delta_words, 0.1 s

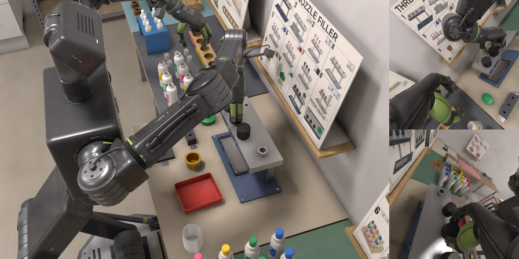R 83 932 915, 0 100 0, -13 0 -99, 32, tips 16 22 124, 24 69 126, 7 70 126, -10 42 56, -22 42 51. L -46 835 1147, -1 100 0, -100 0 8, 46, tips 16 -16 124, 24 -77 126, 6 -77 125, -10 -40 66, -21 -39 60. Base. Camera 1151, -4 74 67, 100 5 0

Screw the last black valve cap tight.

R left 1 up 1 away 1 cw 1 close 14t500505499i500498500m499497499r500500500l501500501 L right 0 open 1t500500500i500500500m500500500r500500500l500500500 B500500500
